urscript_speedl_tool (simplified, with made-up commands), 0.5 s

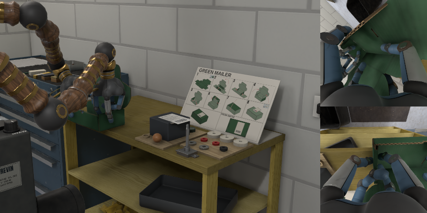R -207 525 1711, 4 100 9, 3 -9 100, 21, tips 0 -12 177, 28 3 184, 1 29 184, 26 0 113. L -328 524 1861, 59 66 -47, -52 75 41, 73, tips 0 42 179, 96 9 179, 0 -50 179, -59 -15 181. Base. Camera 573, 0 27 96, 100 0 0

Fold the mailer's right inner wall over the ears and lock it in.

right: speedl(in_tool([-0.009, -0.007, -0.005, -0.09, 0.10, 0.00]), a=5)
right: rq_move(247)
right: set_thumb([0.000, -0.019, 0.012])
right: set_index([0.000, 0.000, 0.000])
right: set_middle([0.000, 0.000, 0.000])
right: set_ring([0.000, 0.000, 0.000])
left: speedl(in_tool([0.000, 0.000, 0.000, 0.00, 0.00, 0.00]), a=5)
left: rq_move(151)
left: set_thumb([0.000, -0.006, -0.008])
left: set_index([-0.010, -0.025, 0.006])
left: set_middle([0.000, 0.000, 0.000])
left: set_ring([0.000, 0.000, 0.000])
set_base([0.000, 0.000, 0.000])
